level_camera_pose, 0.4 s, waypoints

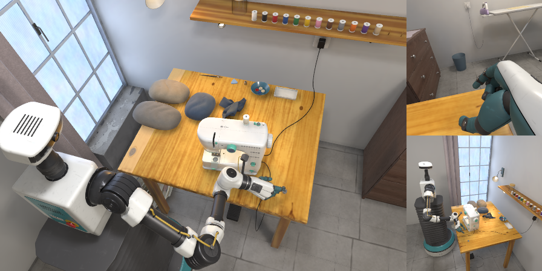R 204 1153 543, 64 65 40, 66 -22 -72, 36, tips 15 12 124, 15 81 126, 6 43 74, -10 40 66, -21 39 59. Camera 1286, -7 82 57, 100 9 0
R551788386564565540566478428036t500500500i500500500m500500500r500500500l500500500

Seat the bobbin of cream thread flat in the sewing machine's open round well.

R561810387550568554574500432041t500497500i500504500m500500501r500501500
